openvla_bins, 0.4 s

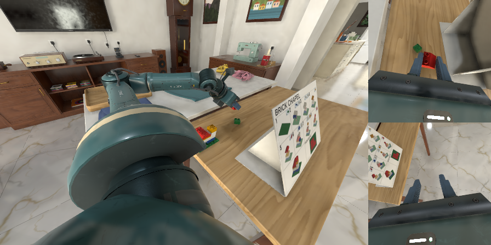R 535 178 -95, 48 15 87, 78 39 -50, 45. L 230 -80 558, 72 33 62, 39 56 -74, 31. Base. Head 69 37. Camera 1201, 0 -80 -61

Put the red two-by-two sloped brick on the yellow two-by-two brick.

128 128 128 128 128 128 105 128 128 128 128 128 128 43 124 80 153 128 128
